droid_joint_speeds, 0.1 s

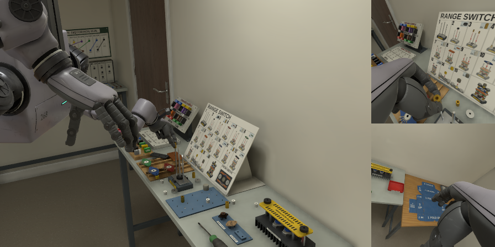R joints 33 99 135 -87 80 -135, 325 -310 514, 0 0 -100, 100 0 0, 96, tips 15 -12 123, 26 105 124, 5 106 125, -16 106 122, -40 102 103. L joints -36 48 130 -3 -86 133, 325 484 176, 41 -4 -91, 2 -100 6, 2, tips 15 -33 125, 21 -56 126, 5 -44 67, -12 -41 59, -27 -39 54. Torso joints 683. Base. Camera 554 -887 752, -12 94 -33, 99 11 -4

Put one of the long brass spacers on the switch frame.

[-0.01, 0.02, 0.00, 0.01, -0.03, 0.00, 0.00, 0.000, 0.000, 0.000, 0.000, 0.000, 0.000, 0.000, 0.000, 0.000, 0.000, 0.000, 0.000, 0.000, 0.000, 0.000, 0.02, 0.06, -0.06, 0.14, 0.04, 0.01, 1.00, 0.000, 0.000, 0.000, 0.000, 0.000, 0.000, 0.000, 0.000, 0.000, 0.000, 0.000, 0.000, 0.000, 0.000, 0.000, 0.000, 0.000, 0.000, 0.00]
